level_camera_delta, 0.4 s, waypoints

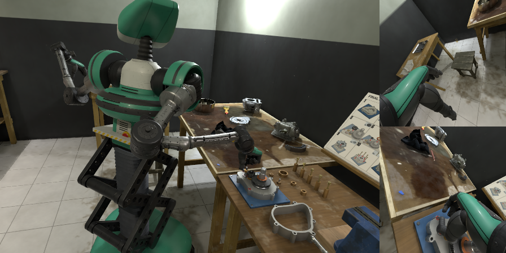R 261 530 836, 4 100 3, 60 -5 80, 4, tips 17 33 106, 18 61 108, 7 44 74, -10 40 66, -21 39 60. L -676 355 1496, 0 100 0, -50 0 -86, 96, tips 15 12 123, 21 -106 124, 4 -106 125, -13 -107 122, -28 -104 102. Base. Camera 581, 2 39 92, 100 -6 0

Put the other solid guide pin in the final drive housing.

R554465488500500500499t500500500i501500500m500500500r500500500l501500500 B500500500
